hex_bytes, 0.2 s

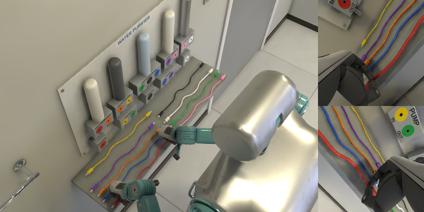R 46 1355 793, 16 96 22, -81 0 59, 0, tips 19 35 107, 19 51 108, 6 44 66. L -157 1353 519, -16 97 -21, 80 0 -60, 0, tips 18 -35 106, 19 -51 108, 7 -44 64. Base. Camera 2273, 0 81 58, 100 0 0

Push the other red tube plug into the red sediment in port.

8387DD794797821731FE880080080080B7F37FD80180E7F67D580B7AF83C7FF8DBFFF7F48007F38088107F48007F37F6800800800
